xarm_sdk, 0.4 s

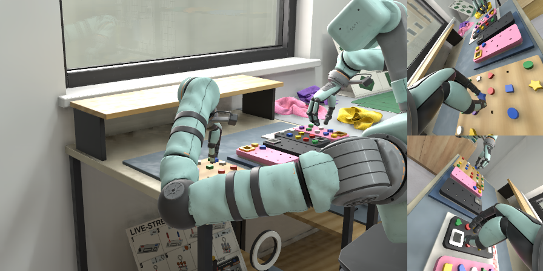R 517 -313 86, 1 2 -100, 49 87 2, 15, tips 12 25 104, 18 53 105, 3 53 106. L 581 90 66, 1 -2 -100, -48 88 -2, 6, tips 13 -25 105, 13 -50 106, 5 -37 56. Base. Camera -217 1031 479, 64 -72 -28, -75 -66 0
right.set_servo_cartesian([516.7, -313.3, 85.9, 179.0, 0.1, 150.4])
right.set_gripper_position(162)
right.move_thumb(12.4, 25.3, 104.4)
right.move_index(17.6, 53.5, 105.5)
right.move_middle(3.3, 53.1, 105.5)
left.set_servo_cartesian([581.3, 89.7, 65.7, -178.8, -0.1, -151.6])
left.set_gripper_position(64)
left.move_thumb(12.6, -25.1, 104.5)
left.move_index(13.3, -50.4, 105.7)
left.move_middle(5.1, -37.2, 56.5)
base.move(0.0, 0.0, 0.0)

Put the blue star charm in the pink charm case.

right.set_servo_cartesian([516.9, -313.9, 85.3, 178.9, 0.0, 150.4])
right.set_gripper_position(168)
right.move_thumb(12.3, 25.3, 104.3)
right.move_index(17.6, 52.9, 105.3)
right.move_middle(3.4, 53.0, 105.2)
left.set_servo_cartesian([571.5, -1.0, 73.6, -178.7, -0.2, -151.6])
left.set_gripper_position(0)
left.move_thumb(12.8, -30.1, 103.5)
left.move_index(14.1, -45.7, 104.5)
left.move_middle(5.0, -37.1, 56.2)
base.move(0.0, -0.1, 0.0)
